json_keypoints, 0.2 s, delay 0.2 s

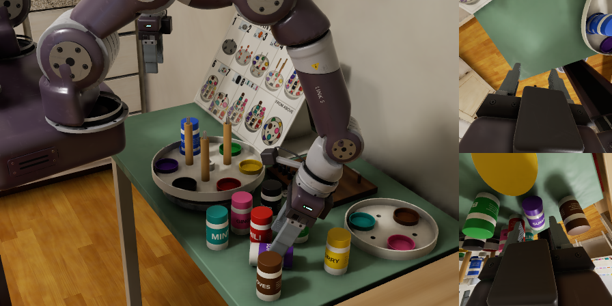R 314 -382 64, -29 28 -91, -70 -72 1, 55. L 410 196 201, 1 0 -100, -67 -74 0, 60. Base. Camera -275 -1000 704, 53 69 -48, 79 -61 0
{"right": {"points": [348.7, -415.9, 173.6, 339.6, -355.6, 63.7, 287.4, -409.1, 64.1]}, "left": {"points": [409.6, 196.4, 320.5, 383.6, 166.8, 200.4, 437.0, 226.0, 200.7]}, "base": [0.0, 0.0, 0.000]}

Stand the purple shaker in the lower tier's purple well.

{"right": {"points": [348.6, -416.5, 145.2, 339.5, -355.5, 35.8, 287.8, -409.4, 35.5]}, "left": {"points": [409.7, 196.5, 320.5, 383.8, 166.9, 200.3, 437.1, 226.0, 200.6]}, "base": [0.1, 0.0, 0.000]}
